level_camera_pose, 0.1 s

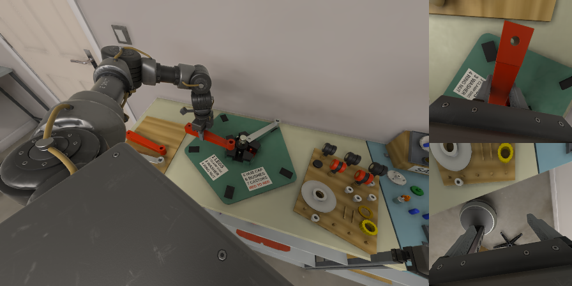R 461 508 2, 1 100 0, 91 -1 -40, 110. L -50 604 520, 0 100 0, 46 0 89, 34. Base. Head 39 52. Camera 713, 0 79 62, 100 0 0
R615627250501600500591499460110 L487651380500600500546500589034 B500500500 E500500

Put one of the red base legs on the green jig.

L505647373501600500549500587022
